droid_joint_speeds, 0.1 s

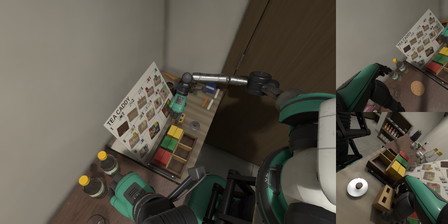R joints 51 53 -52 80 102 -77 -79, 485 -257 52, 0 0 -100, -5 100 0, 47, tips 15 4 124, 15 89 125, 6 44 74, -10 40 66, -22 39 60. L joints 62 54 -23 127 70 -104 35, 429 205 356, 0 0 -100, -96 27 0, 96, tips 15 12 123, 21 -106 124, 4 -106 125, -13 -107 122, -28 -104 102. Torso joints 283. Base. Camera 346 254 848, 21 -53 -82, -90 -42 4

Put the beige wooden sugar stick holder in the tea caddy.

[0.00, 0.00, 0.00, 0.00, 0.00, 0.00, 0.00, 0.56, 0.000, 0.020, 0.000, 0.000, -0.030, 0.000, 0.000, 0.000, 0.000, 0.000, 0.000, 0.000, 0.000, 0.000, 0.000, 0.00, 0.00, 0.00, 0.00, 0.00, 0.00, 0.00, 0.00, 0.000, 0.000, 0.000, 0.000, 0.000, 0.000, 0.000, 0.000, 0.000, 0.000, 0.000, 0.000, 0.000, 0.000, 0.000, 0.000, 0.000, 0.000, 0.00]
